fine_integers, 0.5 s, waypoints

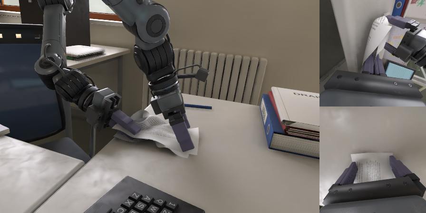R 586 -25 19, 43 7 -90, 15 -99 -1, 94. L 462 -50 18, 89 -28 -36, 34 -12 93, 6. Base. Camera 599 -557 291, -14 92 -36, 98 18 7
58636,-2532,1899,-30158,-2287,-6912,9391,46171,-4955,1797,16461,12000,8293,619,0,0,0

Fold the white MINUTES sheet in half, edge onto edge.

57914,-2448,3362,-30223,-2334,-6964,8995,45706,-5080,1599,16512,12036,8203,0,-11,-9,-6
